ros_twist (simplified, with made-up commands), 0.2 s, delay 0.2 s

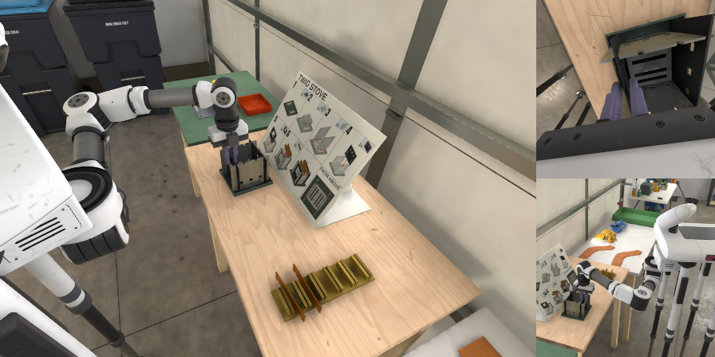R 658 104 98, 0 0 -100, 95 -31 0, 13. Base. Camera 230 -477 653, 54 52 -67, 70 -71 2

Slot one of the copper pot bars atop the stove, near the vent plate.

twist: {linear: {x: 0.000, y: 0.000, z: 0.000}, angular: {x: 0.00, y: 0.00, z: 0.00}}
gripper: {position: 0.026}
cmd_vel: {linear: {x: 0.000, y: 0.000}, angular: {z: 0.00}}
